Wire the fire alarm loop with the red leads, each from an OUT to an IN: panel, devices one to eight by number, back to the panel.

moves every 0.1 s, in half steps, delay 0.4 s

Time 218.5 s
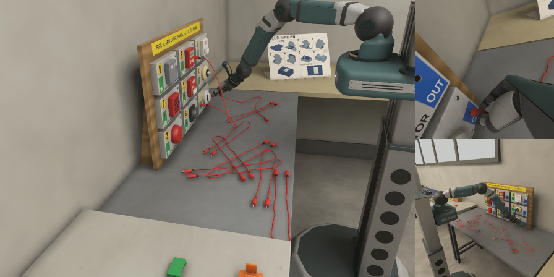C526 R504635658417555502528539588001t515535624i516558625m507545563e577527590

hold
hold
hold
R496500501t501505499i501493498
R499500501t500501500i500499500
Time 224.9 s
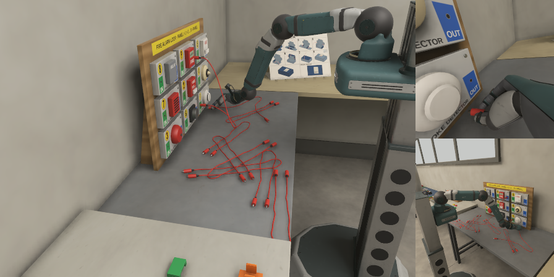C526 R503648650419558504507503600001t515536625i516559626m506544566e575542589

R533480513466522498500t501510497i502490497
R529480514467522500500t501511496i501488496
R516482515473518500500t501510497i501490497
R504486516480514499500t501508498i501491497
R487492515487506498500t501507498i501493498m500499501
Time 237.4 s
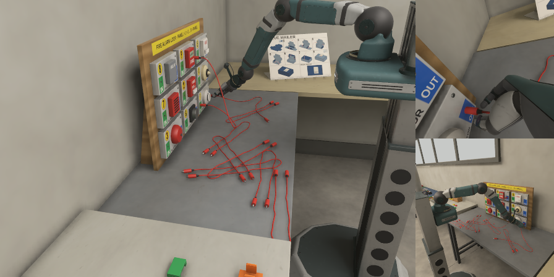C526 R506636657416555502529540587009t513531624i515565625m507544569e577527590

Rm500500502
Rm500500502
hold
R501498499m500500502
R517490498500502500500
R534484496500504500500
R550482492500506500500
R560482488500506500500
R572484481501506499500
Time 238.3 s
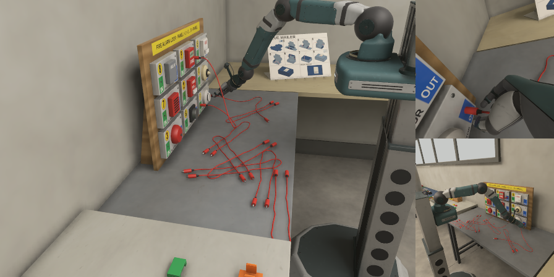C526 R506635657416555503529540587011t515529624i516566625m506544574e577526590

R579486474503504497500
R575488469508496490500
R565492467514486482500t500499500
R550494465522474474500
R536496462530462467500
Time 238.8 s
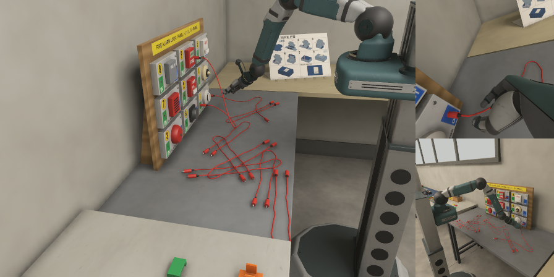C526 R522630653417555507533539586011t515529624i516566625m506544574e582516591

R530496462533456462500
R527498459533454459500t501499500i500501500
R526498457534452458500
R525500456537452458500t500499500
R525500456537450458500
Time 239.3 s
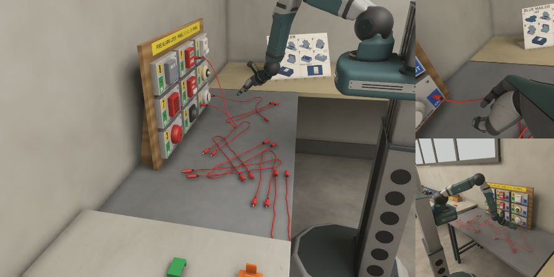C526 R538629644430572503519514597012t515528624i516566625m506544574e587506592

R525500456536452456500t500499500
R525500456537452458500
R525502453537452458500
R525506453537452458500
R525508453537452458500i500501500
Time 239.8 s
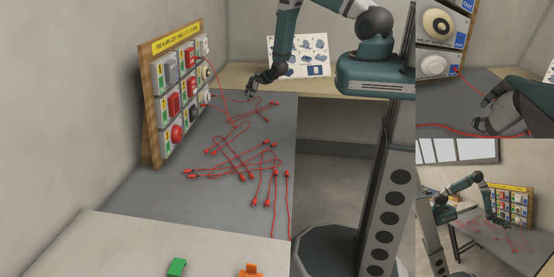C526 R547630632462592507472482594014t515527624i516567625m506544575e588501590

R528510453537452458500
R529512452540452458500
R529514452540450458500
R529514452540452458500
R530518456538456462500
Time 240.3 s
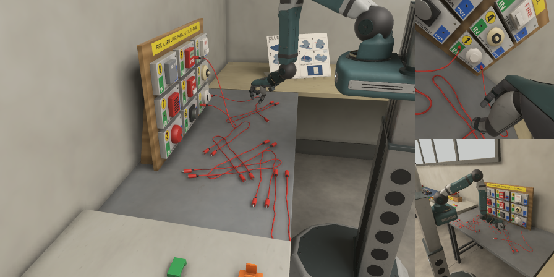C526 R555631622490596528430473566014t515526624i516567625m506544575e586499587

R530526459537460466500
R524540464528470474500
R518550475516482482500
R510534488506492492500
R503512494501498499500
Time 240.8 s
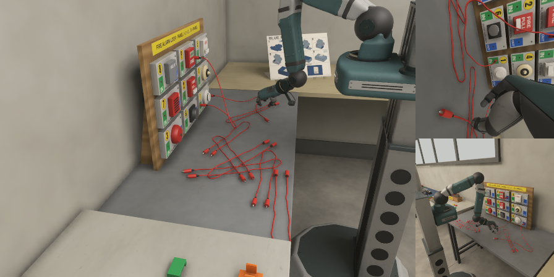C526 R564634609505577564401493515015t515526624i516568625m506544575e581505586

hold
R500500500500500500500
hold
hold
hold
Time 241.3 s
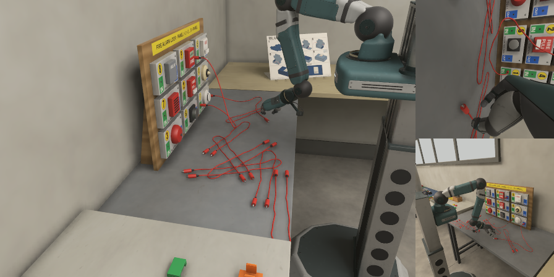C526 R568642605504569572400503503015t515526624i516568625m506544575e577517587

R495518515500502500500t500499500
R489534529500504500500
R490538528
R495534515500502500500
R498528507
R499520501
R500512500
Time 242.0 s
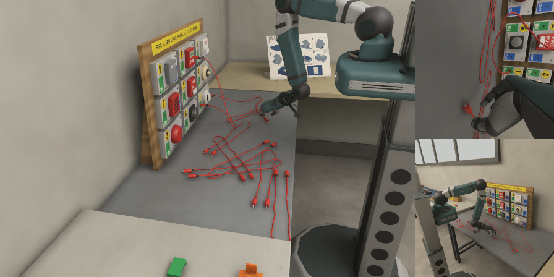C526 R566646608505569572400503504015t515526624i516568625m506544575e577520589

R500504500
hold
Rt500505500i500495500
hold
Rt500505500i500495500
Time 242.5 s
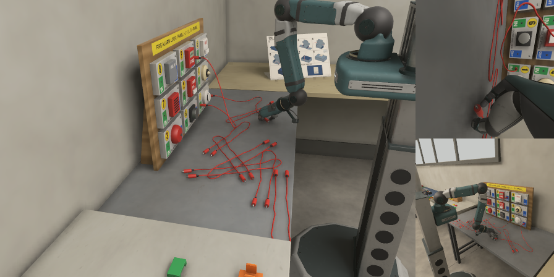C526 R566652611505569573400503505015t515525624i516567625m506544575e577527590

Rt500505500i501494500
Rt500504500i501494500
Rt500504500i501493500
Rt500505500i501492499
Rt500502499i501495498
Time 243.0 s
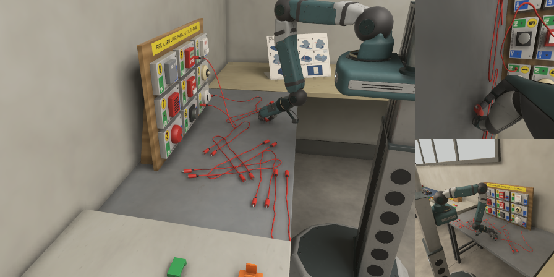C526 R566652611505569573400502505009t515530624i515564626m506544575e577527590

Rt500502499i501495498m500499498
Rm500499497
hold
Rm500500498
hold
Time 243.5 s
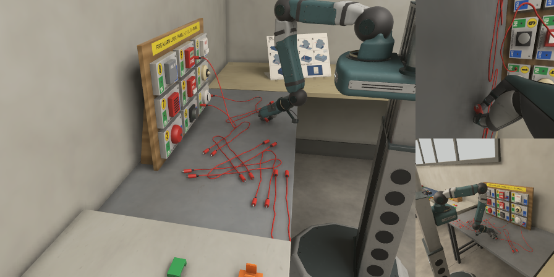C526 R566652611505569573400502505004t515533625i516560626m506544575e577527590

R500500500497502500500
R496498504480512502500
R491496505466522504500
R490496507460528507500
R488496508460532507500
R488498511463534510500
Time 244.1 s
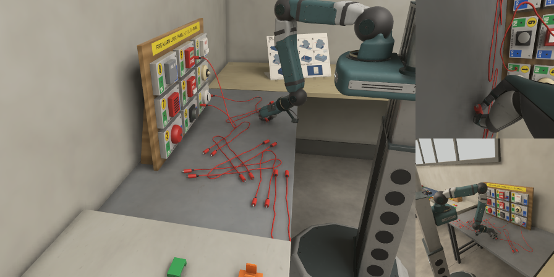C526 R566652611506571571400502506003t515533624i516559626m506544571e577526590

R488498511465536513500
R491500511468538513500
R491500511470540514500
R494502511474542516500
R495502513475542517500
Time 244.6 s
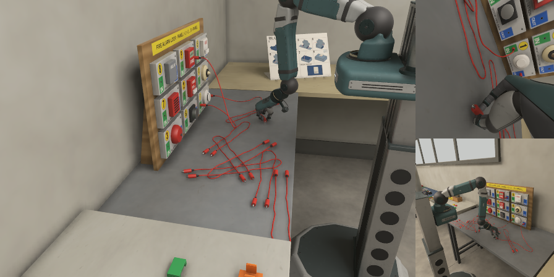C526 R563652611515590541405502531003t515532625i516557625m506544571e580514589

R497502511478542520500
R498502510481542520500
R501502510482542522500
R499502511483544523500
R501502510485544525500
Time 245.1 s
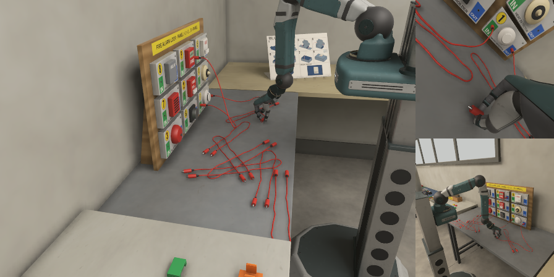C526 R561652613509599507425502567004t514532625i516557625m506544571e582510590

R504502510487542528500
R505502509490542528500
R504504507492540529500
R505504506493540531500
R505506506494538535500
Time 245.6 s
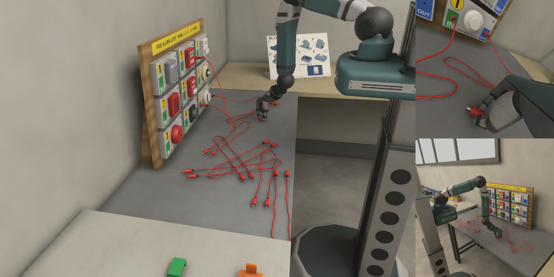C526 R560652615486599491458502591004t514532625i516557625m506544571e584512592

R506506503498536537500
R506506503500534538500
R507508502501530540500
R507510502505528541500
R507510502508526544500
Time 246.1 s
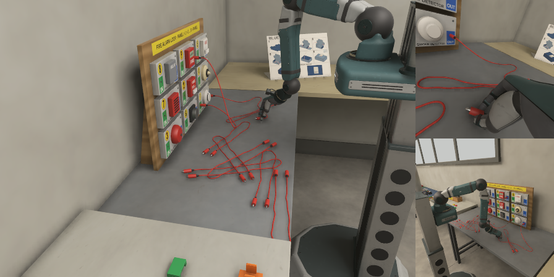C526 R560652616454589495494502600003t514532624i516558625m506544571e586517595

R507510502508522541500
R506508500506512527500
hold
hold
Rt500506498m500500499
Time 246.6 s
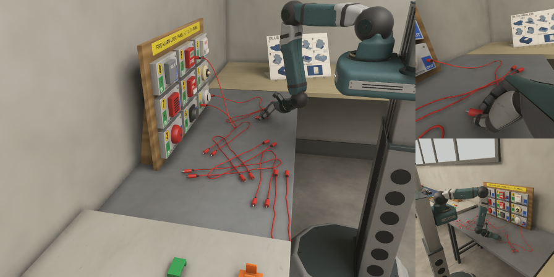C526 R561652617425565513519503598003t516532625i516558625m506544571e586532597

Rt501511497i501494498m500500498
Rt501515495i501489496m500500497
R500498500t501515495m500500497
R500484500m500500497
R499466501t501512496i501491497m500500497
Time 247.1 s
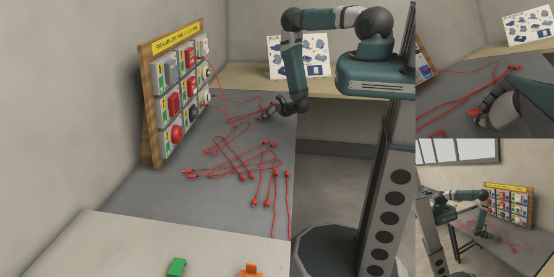C526 R561653618420558517523503597003t516533624i516558625m506544571e586538597

R499450499500500500500t501507498i501494498m500500497
R493440493496500501500t501506499i501496499
R476438473486498505500m500501498
R458440454476498509500m500501499
R449442444470498509500t501507498i501493498
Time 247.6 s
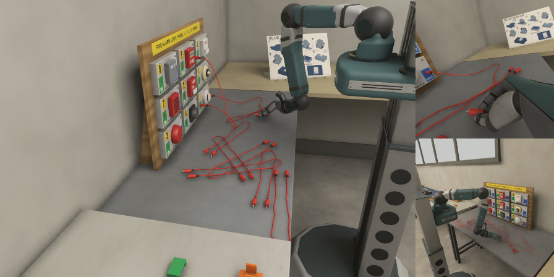C526 R561648618421558517523503597001t516534624i516558625m507544566e586534598

R442444437466496507500t500506498i500494498
R439446434464498506500t501507498i501493498
R439446434464498503500t501509497i501491497m500500499
R438448432466500501500t501510497i501490497
R435450429465500500500t501511496i501489496
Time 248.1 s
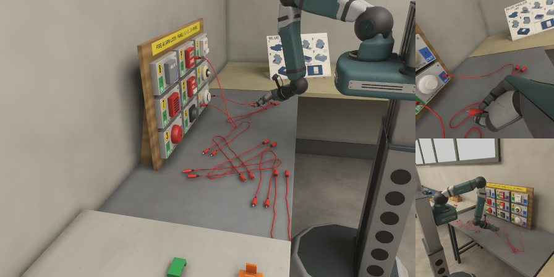C526 R552631607417556504520523595002t516534624i516559626m507545564e581514590

R434454428466502496500t501513496i502488496
R435456426468502494500i502487496
R434458425468504491500
R432462426469506490500
R431466433474506489500
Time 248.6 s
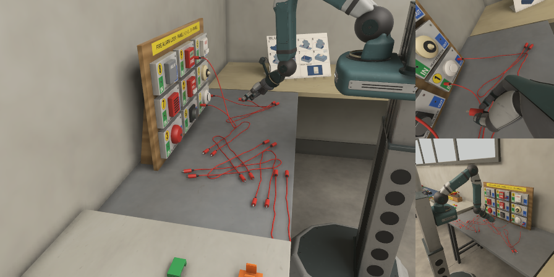C526 R535617588416553487520553582002t516535624i516558625m507545563e577490570

R429470443478506488500
R431476457483506491500
R433484472488504492500
R431490487493502495500t501509497i501492497m500500499
R431494501496502498500t501505498i501495498
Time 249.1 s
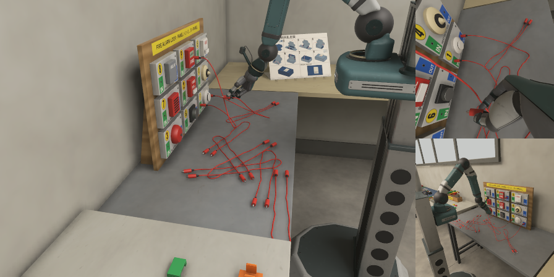C526 R517607570419554476529572563002t515535624i516558626m507545563e579476551

R432498511499500499500m500500501
R434500517
R434500520
R438500519
R461500511
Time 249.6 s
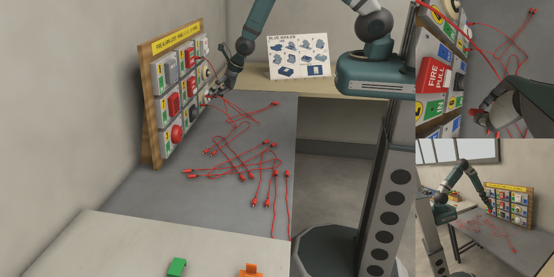C526 R500603565421556474535575556002t515535624i516559626m507545563e576477546

Rm500500501
hold
hold
hold
hold
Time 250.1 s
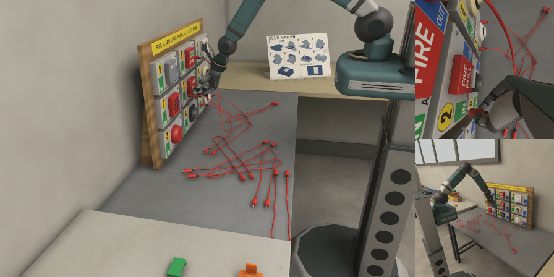C526 R484603569422557474535575556002t516534624i516559625m507545564e570484548

hold
hold
hold
hold
hold
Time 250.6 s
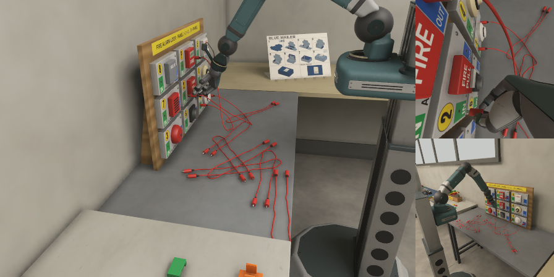C526 R484603569422556474535575556002t516534624i516559625m507545565e570484548

hold
R487500501499502499500
R479502500497504500500
R480502502
R484500504
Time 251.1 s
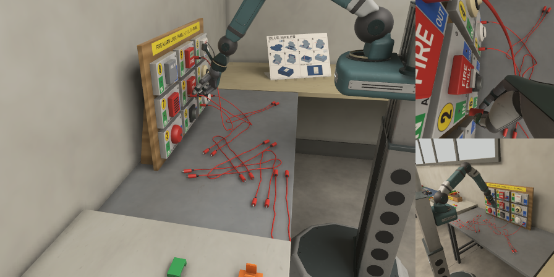C526 R484603569422556474535575556002t516534624i516559625m507545565e570484548

R491500502499504501500
R496502501498506504500
R494500500
R494500500503498503500
R496500501505496509500t502507498i501493498
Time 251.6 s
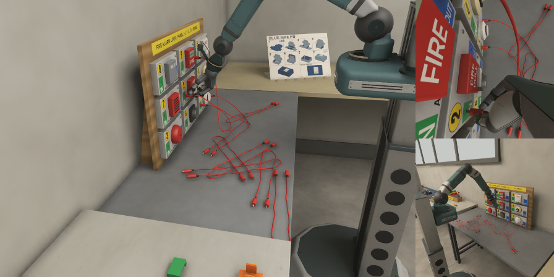C526 R480603570421556475536576555002t516534624i516559625m507545565e568487548

R497502503507494513500t502508498i501492498m500500499
R496500504508488506500t503510497i501490497
R494496505510484496500t503511497i502488496
R494494505506486489500t503511497i502487496m500500499
R493494504499494487500t503512496i502486495
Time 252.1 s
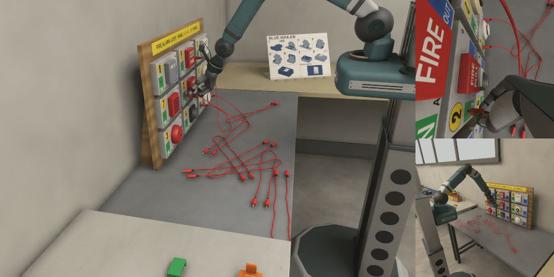C526 R479604570418552476532577556002t515535623i516559625m507545565e568487548

R496498501496504493500
R496500498494512503500
R496504496495514513500
R497504497498512518500
R497502500505500514500
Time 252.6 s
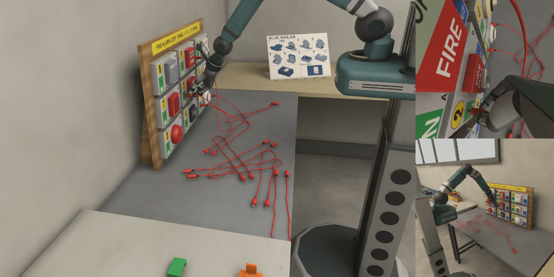C526 R479603571424557471531573561001t515536623i516559626m507545563e568487548

R494500503511488509500
R494498505510484496500
R493494507508486488500
R493494504499496487500
R493498501493506493500
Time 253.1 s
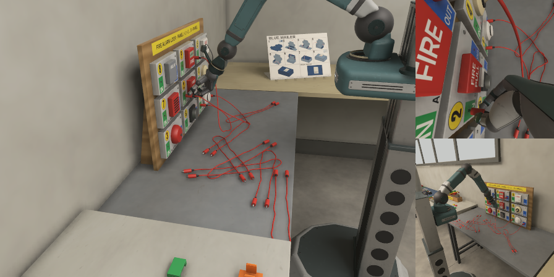C526 R479604570417550475528576558001t515536623i516559626m507545563e568487548

R493500498496508501500
R494500500500504508500
R494500500
hold
hold
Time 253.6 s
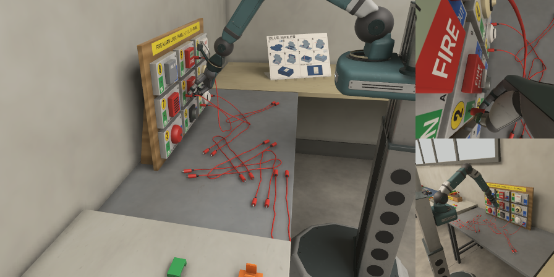C526 R479603571422555472530574561001t515536623i516559626m507545563e568487548

hold
R494498500494508500500
R494498500490514498500
R493498501496504496500
R493496504503492494500
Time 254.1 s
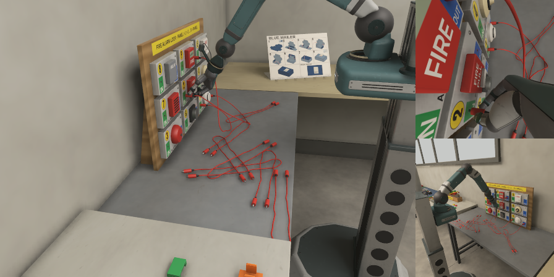C526 R479604570420553473528574561001t515536623i516559626m507545563e568487548

R494496505509486498500
R494498503511486506500
R494502500505498514500
R496504498498510515500
R494502497493514507500
